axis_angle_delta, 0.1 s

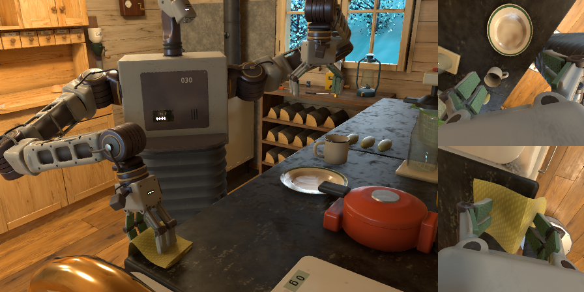R 592 -64 909, 20 21 -96, -67 -69 -29, 83. L 288 398 1153, 0 0 -100, 0 -100 0, 112. Camera 1309 8 1383, -94 10 -34, 12 99 -3

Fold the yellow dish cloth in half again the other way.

right position: -0.3 -0.3 -0.1; rotation: 0.75 -0.66 0.01 3.8; gripper: 7.6
left position: 0.1 0.1 0.0; rotation: 0.79 -0.58 -0.17 0.1
